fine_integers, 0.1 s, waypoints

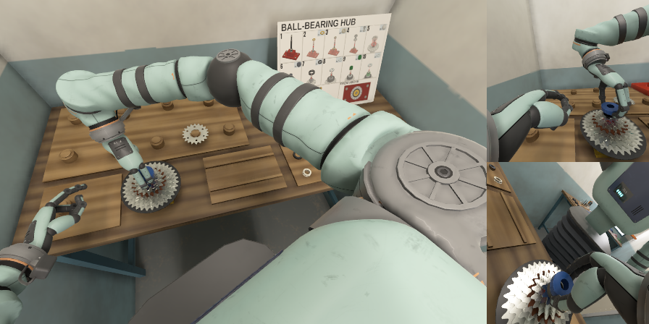R 427 -8 113, -1 -1 -100, -100 1 1, 37, tips 14 14 104, 17 64 105, 3 63 105. L 388 110 137, 17 -68 -71, -98 -5 -19, 0, tips 28 -65 80, 24 -92 101, 4 -34 54. Base. Camera 94 -42 578, 41 -34 -84, -58 -81 5
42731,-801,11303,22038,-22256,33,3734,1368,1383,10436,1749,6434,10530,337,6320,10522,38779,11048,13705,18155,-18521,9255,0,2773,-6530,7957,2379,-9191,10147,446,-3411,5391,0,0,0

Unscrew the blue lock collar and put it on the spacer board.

41982,-2722,11803,18933,-24925,22,2263,1473,2834,10154,1760,5490,10424,357,5906,10420,38749,10992,13713,18197,-18557,9206,0,2750,-6561,7977,2382,-9194,10144,443,-3413,5381,17,-65,-7
